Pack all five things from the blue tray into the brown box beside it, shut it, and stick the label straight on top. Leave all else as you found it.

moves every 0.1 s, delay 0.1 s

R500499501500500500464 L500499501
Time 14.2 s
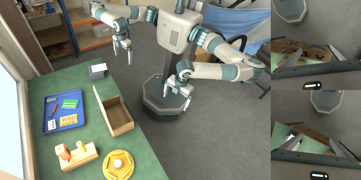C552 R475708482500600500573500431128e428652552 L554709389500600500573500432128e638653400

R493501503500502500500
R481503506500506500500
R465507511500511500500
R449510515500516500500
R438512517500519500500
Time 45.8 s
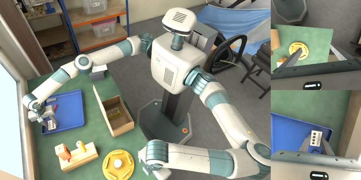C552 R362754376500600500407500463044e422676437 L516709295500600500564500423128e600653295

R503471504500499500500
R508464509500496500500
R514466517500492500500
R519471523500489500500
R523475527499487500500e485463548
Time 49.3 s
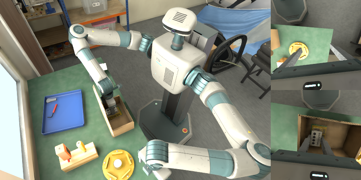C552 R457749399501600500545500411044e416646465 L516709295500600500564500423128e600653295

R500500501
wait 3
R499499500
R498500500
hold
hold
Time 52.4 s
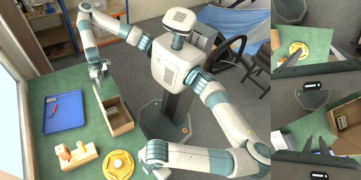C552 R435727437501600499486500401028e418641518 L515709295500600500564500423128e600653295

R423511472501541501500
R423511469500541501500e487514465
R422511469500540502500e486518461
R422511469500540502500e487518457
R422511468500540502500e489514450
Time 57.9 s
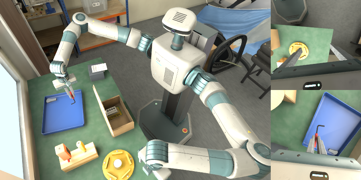C552 R397734422499600499422499438011e413646504 L515709295500600500564500423128e600653295

R581486534501459499500
R581487534501459499500
R581487533501459499500e509494528
R582486526501458499500
R582486515501457498500
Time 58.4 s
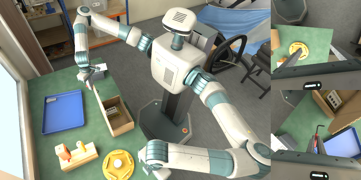C552 R428728435498600499468499405011e416644518 L515709295500600500564500423128e600653295

R578488493501458498500e499481469
R571490471501460499500e496476441
R557493448501466499500e496476418
R544495432500473499500e499481407
R532497422500478498500e503488405
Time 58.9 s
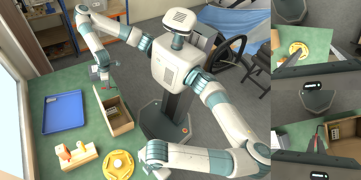C552 R454725424499600500518501402011e416635496 L515709295500600500564500423128e600653295

R525498417499482499500e507494407
R522500415499483499500e511501410
R520505417499485500500e513507415
R517524431499487500500e510519426
R513546449499491500500e505531440
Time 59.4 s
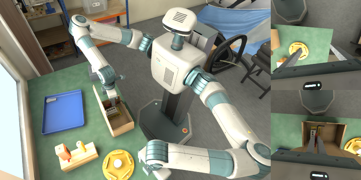C552 R463725395500600501539501408011e420633467 L516709295500600500564500423128e600653295

R507564471e499541456
R503571487e495545469
R501563496e494540480
R501549499e495532486
R501529500499499500500e497520492
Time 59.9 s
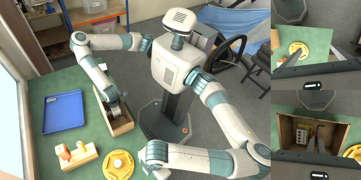C552 R465749385500600501544501410011e421647449 L515709295500600500564500423128e600653295

R501514501
hold
hold
hold
hold
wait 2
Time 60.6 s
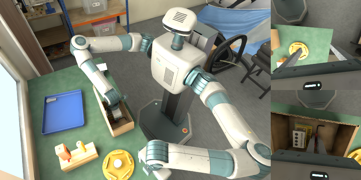C552 R465754385500600500545500411011e420652447 L516709295500600500564500423128e600653295

R500499501
hold
hold
R500500501500500500510
R500500501500500500505
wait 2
R500491501
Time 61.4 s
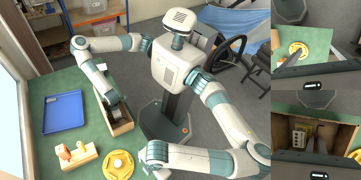C552 R465755384500600500545500411016e420652447 L516709295500600500564500423128e600653295

R500476501
R500455501
R500436502e506463516
R498429511500501500500e505459526
R494432526e501461540
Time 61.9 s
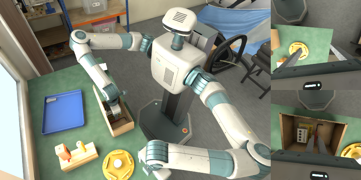C552 R465740384500600500545500411016e421645450 L516709295500600500564500423128e600653295

R489449547500502500500e494472556
R483470565500502500500e488485570
R480487577500503500500e486497579
R478496583500503499500e487506587
R475500583501503499500e490512591
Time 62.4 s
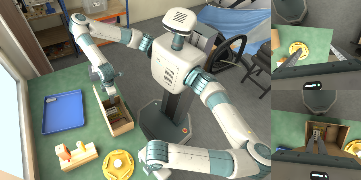C552 R458724409500600499542499409016e417635480 L515709295500600500564500423128e600653295

R470502582501503500500e494520594
R460504574501504500523e499526591
R447507562501504500500e503530584
R435509543501504500500e504529563
R425511521501504500500e501526537
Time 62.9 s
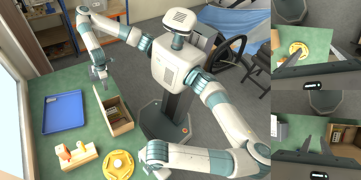C552 R440726435501600499538499407039e416644516 L516709295500600500564500423128e600653295

R419512503e497520512
R415513492501503501500e494514495
R414513488501503501500
R413512487501504501500
R413512488
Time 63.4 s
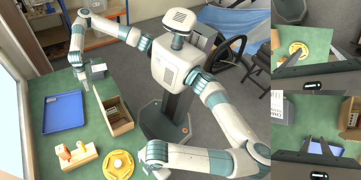C552 R407731433502600500533499406039e414651517 L515709295500600500564500423128e600653295

R413511489500503502500e490510469
R413512490500503502500e490511465
R413511490500503502500e490512459
R414511489500503502500e490515452
R416511490500503502500e490518445
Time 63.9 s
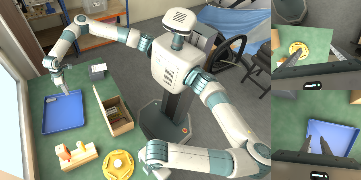C552 R373735428502600500529499404039e410655504 L515709295500600500564500423128e600653295

R424510491500503502500e492520443
R436509492500503502500e495520445
R453506494
R472504496
hold
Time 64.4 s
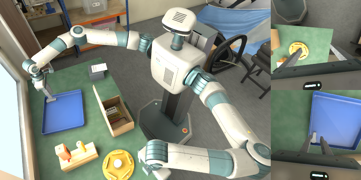C552 R349738424502600500526499404039e408662485 L515709295500600500564500423128e600653295

R496500500
hold
hold
R499510500500502501500
R498521500500503501500
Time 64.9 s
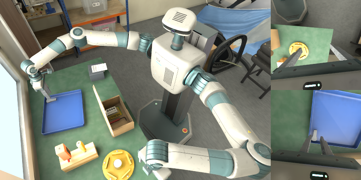C552 R348739424500600500526500403039e408662484 L515709295500600500564500423128e600653295

R499530500500504501500
R499530500
R500523502
R500517504
R500512504
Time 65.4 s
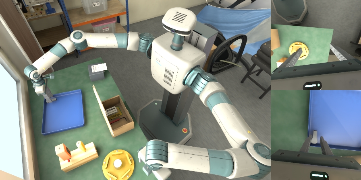C552 R347749424499600500523500403039e408668484 L515709295500600500564500423128e600653295

R501511503
R501511502
R501510501
R501507501
hold
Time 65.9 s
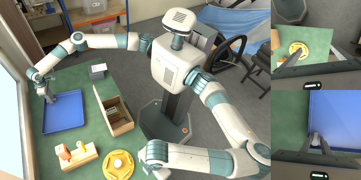C552 R347754425499600500522500403039e407670484 L515709295500600500564500423128e600653295

hold
R501499501500500500480
hold
hold
hold
hold
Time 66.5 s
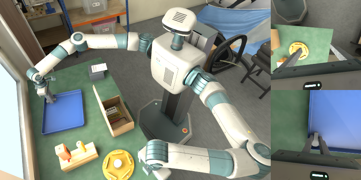C552 R347754425499600500522500403028e407670484 L515709295500600500564500423128e600653295

hold
hold
hold
R502499500
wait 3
R501483501
R504468501
R520455505500499500500
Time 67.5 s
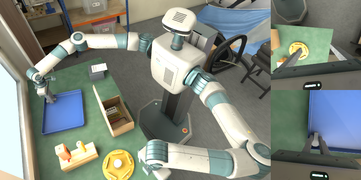C552 R347751425499600500522500403028e408668485 L515709295500600500564500423128e600653295

R540454509500497500500e505465536
R561462515501495500500
R575472518500495499500
R582481520500494499500
R584485521500494498500
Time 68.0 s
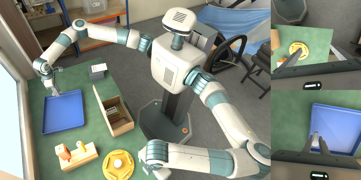C552 R369737430498600500528500404028e410656505 L516709295500600500564500423128e600653295

R586486520500494498500e512489545
R586485520500494498500e512490539
R586485519500494499500e512491534
R586485519500493499500e511493529
R586485518501493499500e509494523
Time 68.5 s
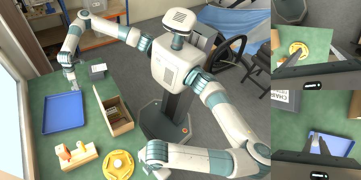C552 R402731438498600499536500407028e415652522 L515709295500600500564500423128e600653295

R586485516501494498500e508490515
R586486506501494498500
R584487493500495498500
R577489472500496499500e494473453
R568492455500497499500e492469429
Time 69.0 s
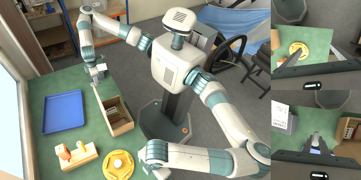C552 R432726440498600500543500409028e417648525 L515709295500600500564500423128e600653295

R558495439e493469411
R551497430e497474403
R545498424e503480401
R542499422e508485403
R540499421e514490405
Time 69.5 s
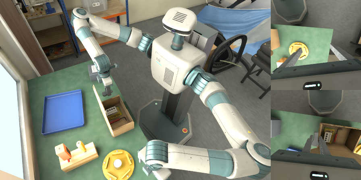C552 R454724416498600501544501410028e416636492 L515709295500600500564500423128e600653295

R540499420e519494408
R540500420e524498411
R538505423e526504416
R532524436e521517427
R524546453e513531440
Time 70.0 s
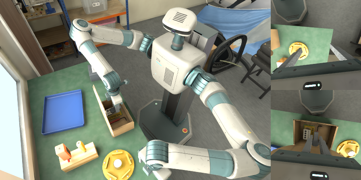C552 R471726383499600501544501410028e426633450 L516709295500600500564500423128e600653295

R515565473e505540455
R507571487e499544468
R503563495e497539478
R502549499e497532485
R501529500e498519492
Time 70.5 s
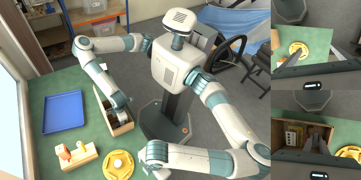C552 R474751376499600500544501410028e427648437 L515709295500600500564500423128e600653295

R501514501
hold
hold
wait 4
R499500501
hold
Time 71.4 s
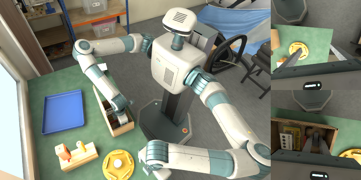C552 R474754376499600500544500410028e427650436 L516709295500600500564500423128e600653295

hold
hold
hold
R500499502500500500510
R500499502500500500506
hold
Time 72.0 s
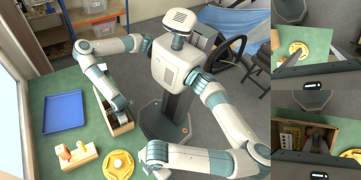C552 R474755376499600500544500410034e427650436 L516709295500600500564500423128e600653295

R501499501
R501493501
R501483501
R500468501
R500454501
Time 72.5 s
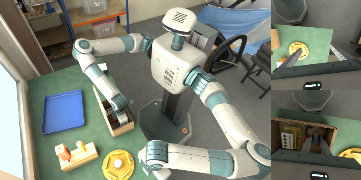C552 R474752376499600500544500410034e427649436 L516709295500600500564500423128e600653295

R500444501e504469514
R500440501e506467514
R500444502e506470513
R501453502e505477511
R501467502e504485507
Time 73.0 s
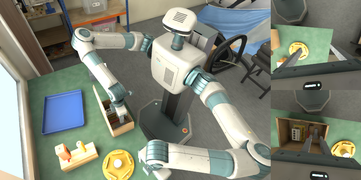C552 R474731375499600500544500410034e429637442 L516709295500600500564500423128e600653295

hold
hold
R500497501
hold
hold
R500497501 L500496502
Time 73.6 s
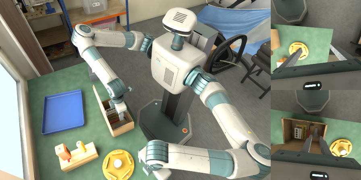C552 R474724376499600500544500410034e430633444 L516709295500600500564500423128e600653295

R500490501e499493499 L500490502e498492500
R500482501e499485499 L500482501e498483500
R500477502e499479499 L500477501e498477500
R501480502e499481498 L501479502e498480500
R500487502 L501486502
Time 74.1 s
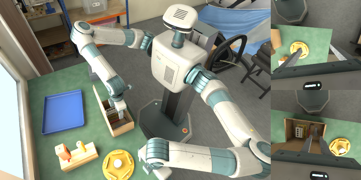C552 R474718376499600500544500410034e430627444 L516703295500600500564500423128e600647295

hold
hold
R500498501
hold
hold
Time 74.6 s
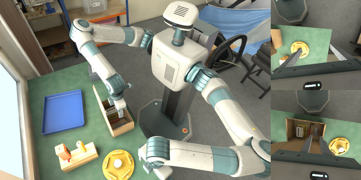C552 R474717376499600500544500410034e430626444 L516701295500600500564500423128e600646295

hold
B497500501
B486500503
B472501505
B458502507
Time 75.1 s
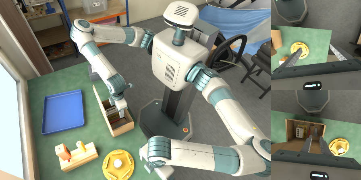C552 R478718378500600500545501411034e434625446 L520702297501600501564500423128e606646299

B448502509
B442502511
B440502511
B442502510
R498501500 B449501509
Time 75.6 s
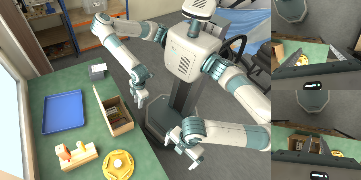C552 R506717394499600500548500413034e458626460 L552701315500600500567500426128e635646319

B459501508
L498500500 B472501506
B486501503
hold
hold
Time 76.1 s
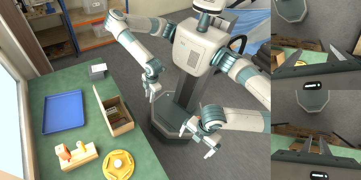C552 R518717401499600500550500413034e469626466 L564701323500600500568500427128e648646328

hold
hold
hold
hold
hold
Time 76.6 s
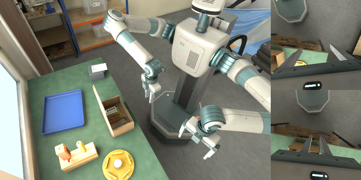C552 R518717401499600500550500413034e469625466 L564701323500600500568500427128e648646328

hold
hold
hold
hold
hold
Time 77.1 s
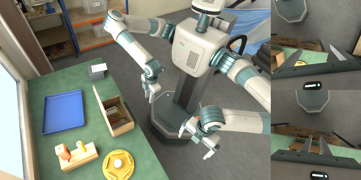C552 R518717401499600500550500413034e469626466 L564701323500600500568500427128e648646328

Re493516498
Re488528497
Re484537497
Re485540496
Re487538496
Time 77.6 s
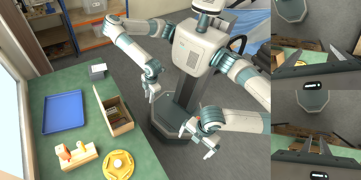C552 R517717401499600500550500413034e466632465 L564701323500600500568500427128e648646328

hold
hold
hold
hold
hold
R487496507500507500496 L492494505506495508460
